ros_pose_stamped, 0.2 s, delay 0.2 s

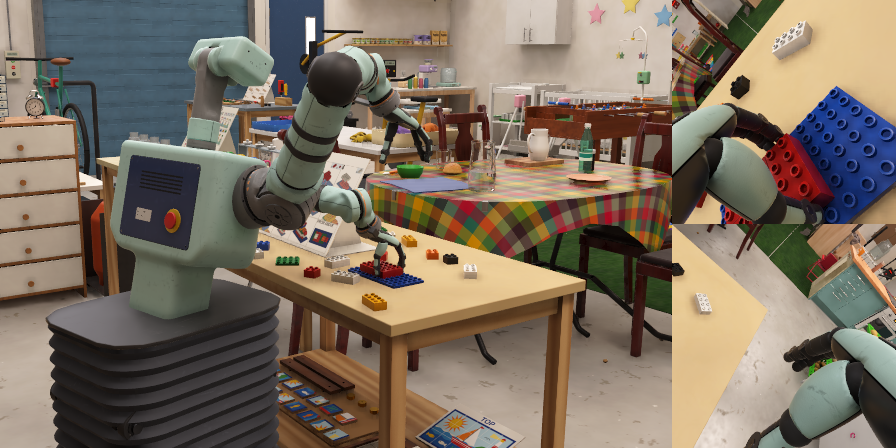R 371 -312 341, 0 0 -100, 91 -42 0, 81, tips 13 -10 103, 18 89 104, 3 90 105. L 567 -127 22, 1 0 -100, -97 25 -1, 58, tips 12 -6 104, 18 -76 105, 3 -77 105. Base. Camera -1006 -1324 563, 74 64 -21, 66 -75 0
right_pose: {position: {x: 0.3706, y: -0.3117, z: 0.3409}, orientation: {x: 0.843, y: 0.537, z: 0.000, w: 0.001}}
right_gripper: {position: 0.0806}
right_thumb: {thumb_x: 0.0126, thumb_y: -0.0104, thumb_z: 0.1033}
right_index: {index_x: 0.0178, index_y: 0.0890, index_z: 0.1043}
right_middle: {middle_x: 0.0034, middle_y: 0.0896, middle_z: 0.1053}
left_pose: {position: {x: 0.5668, y: -0.1267, z: 0.0220}, orientation: {x: -0.614, y: 0.789, z: -0.004, w: 0.006}}
left_gripper: {position: 0.0580}
left_thumb: {thumb_x: 0.0123, thumb_y: -0.0057, thumb_z: 0.1044}
left_index: {index_x: 0.0178, index_y: -0.0761, index_z: 0.1052}
left_middle: {middle_x: 0.0035, middle_y: -0.0766, middle_z: 0.1049}
base: {forward: 0.0000, left: 0.0000, turn_left: 0.000}

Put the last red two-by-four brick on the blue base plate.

right_pose: {position: {x: 0.3724, y: -0.3125, z: 0.3409}, orientation: {x: 0.843, y: 0.537, z: 0.000, w: 0.002}}
right_thumb: {thumb_x: 0.0126, thumb_y: -0.0103, thumb_z: 0.1033}
left_pose: {position: {x: 0.5672, y: -0.1263, z: 0.0223}, orientation: {x: -0.613, y: 0.790, z: 0.000, w: 0.004}}
left_gripper: {position: 0.0636}
left_thumb: {thumb_x: 0.0122, thumb_y: -0.0022, thumb_z: 0.1043}
left_index: {index_x: 0.0178, index_y: -0.0790, index_z: 0.1054}
left_middle: {middle_x: 0.0034, middle_y: -0.0800, middle_z: 0.1047}
